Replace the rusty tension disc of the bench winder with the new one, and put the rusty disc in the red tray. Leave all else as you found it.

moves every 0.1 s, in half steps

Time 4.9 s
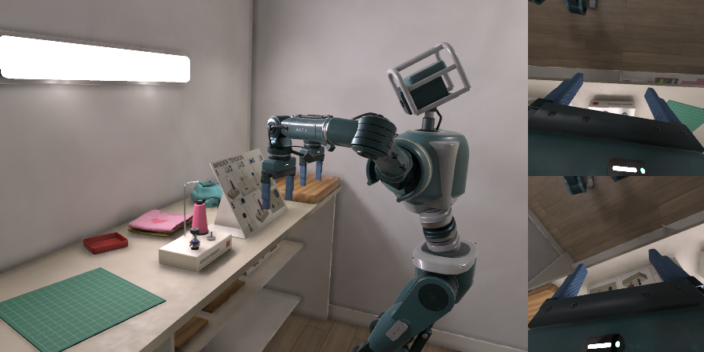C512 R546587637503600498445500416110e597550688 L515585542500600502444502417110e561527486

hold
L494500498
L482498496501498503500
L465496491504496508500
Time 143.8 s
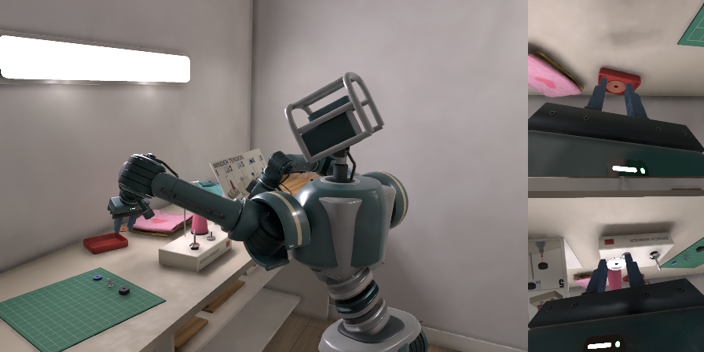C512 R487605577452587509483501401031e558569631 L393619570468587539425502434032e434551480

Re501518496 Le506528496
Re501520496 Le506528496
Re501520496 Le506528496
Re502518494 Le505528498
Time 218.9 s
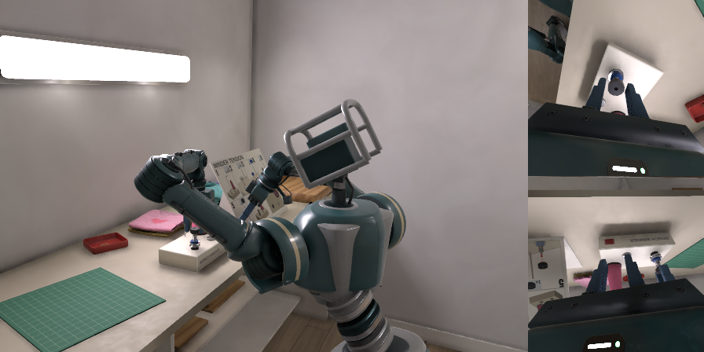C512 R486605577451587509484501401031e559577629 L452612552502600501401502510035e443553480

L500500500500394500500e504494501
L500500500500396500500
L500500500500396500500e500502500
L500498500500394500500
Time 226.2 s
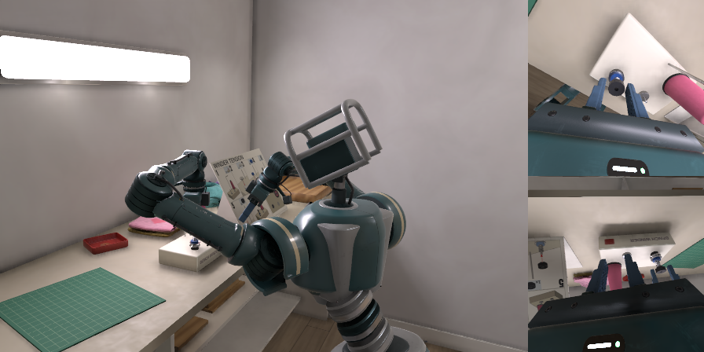C512 R486605577451587509484501401031e559577629 L448613553501600499490502599035e437562481

L500498500500396500500
L500500500500396500500
L502500501500394500500
L500500500500396500500e511482500
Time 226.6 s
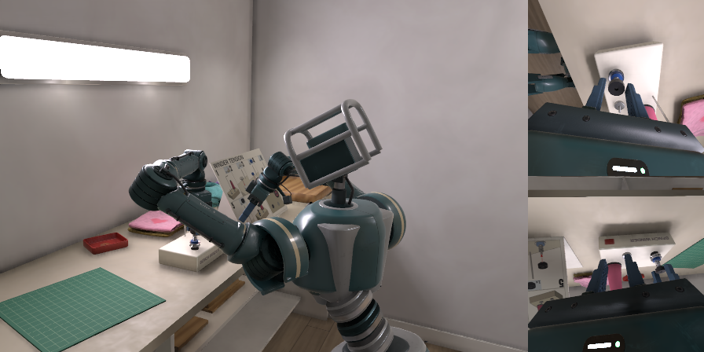C512 R486605577451587509484501401031e559577629 L450613552501600500423501564035e439557480

L500500500500394500500
L500500500500394500500
L502500501500396500500
L500500500500396500500
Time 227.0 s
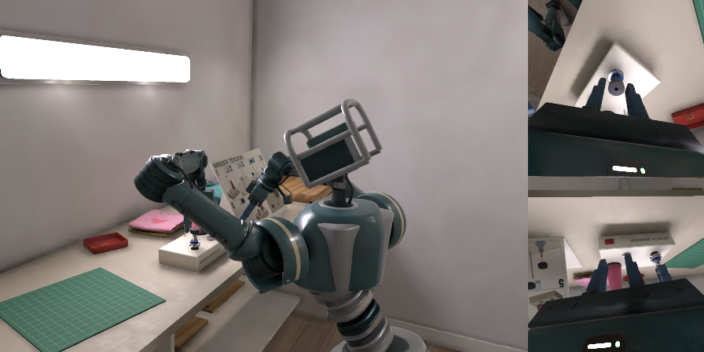C512 R486605577451587509484501401031e559577629 L452613553501600501400501491035e443553480

L500500500500396500500e509492499
L500500500500394500500e500500500
L498500499500396500500e496506501
L500498500500396500500e500498500
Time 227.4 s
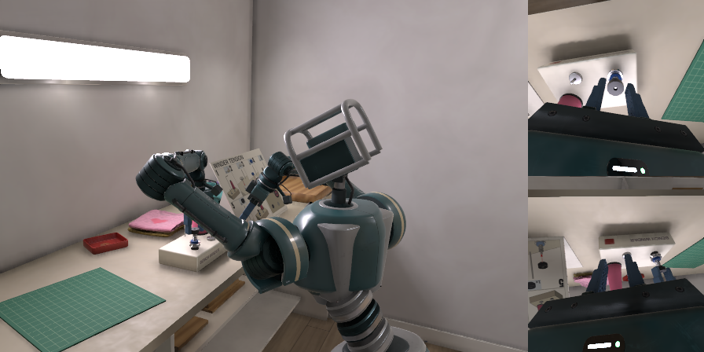C512 R486605577451587509484501401031e559577629 L453613555500600501436501423035e444551480

L500500500500396500500e498502499
L499500502502394501500
L498502499502394501500e501502498
L500498500500394500500e498504499
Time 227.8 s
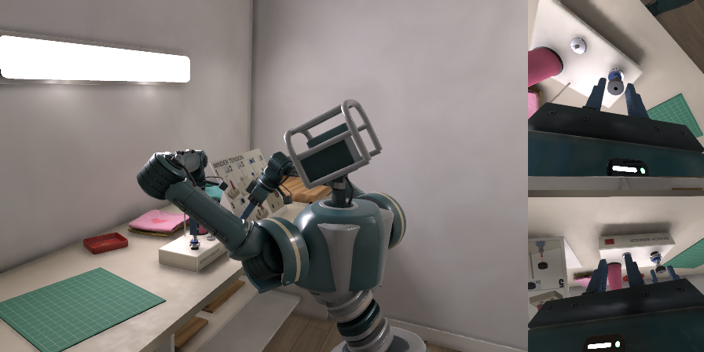C512 R486605577451587509484501401031e559577629 L452613557499600502509502400035e444551480

L500500500501394498500e496506501
L500500500500394500500
L500500500500398500500e513482500
L500500500500418500500
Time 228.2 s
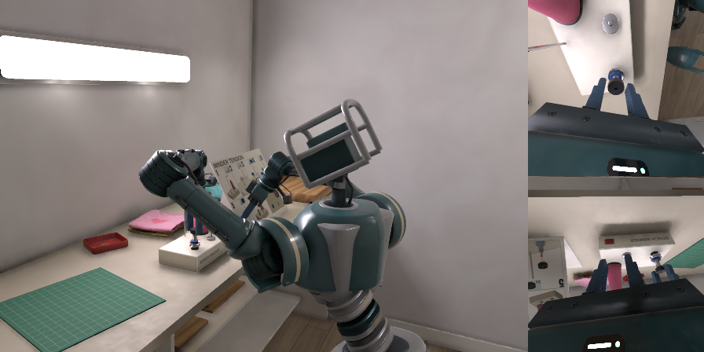C512 R486605577451587509484501401031e559577629 L450612558498600501575502434035e445549480

L500500500500440500500
L500500500500468500500
L500500500500490500500
hold
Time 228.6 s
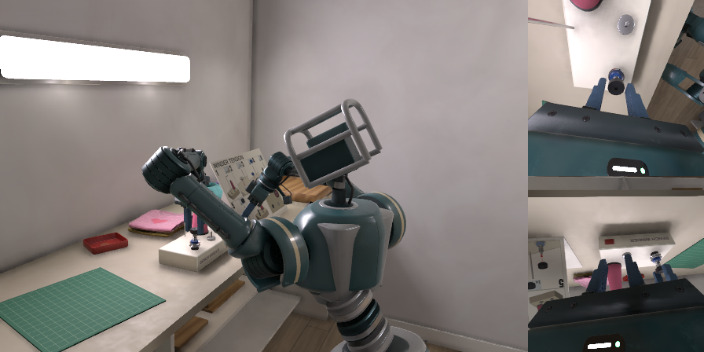C512 R486605577451587509484501401031e559577629 L450613558498600500587502451035e447547480

hold
L500500500500500500495
hold
L500500500500500500495
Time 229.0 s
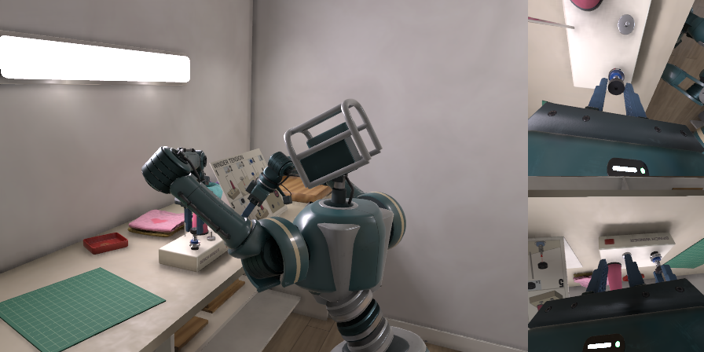C512 R486605577451587509484501401031e559577629 L450613558498600500587501451027e447547480

hold
L500500500500500500495
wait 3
L500500500500522500500
L500500500500546500500
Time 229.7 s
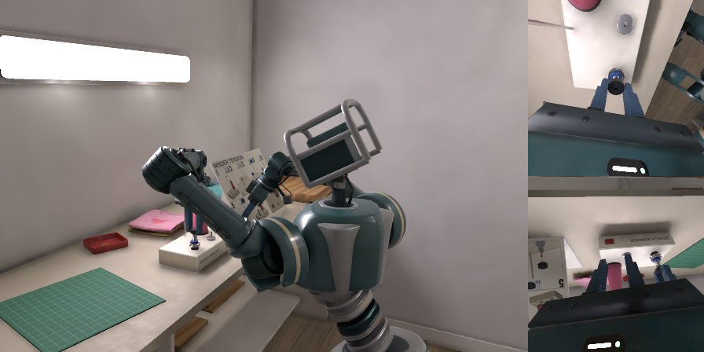C512 R486605577451587509484501401031e559577629 L450613558498600500584501446026e447548480

L500500500500570500500
L500500500500588500500e479526499
L502500501500596500500
L502500501500598500500
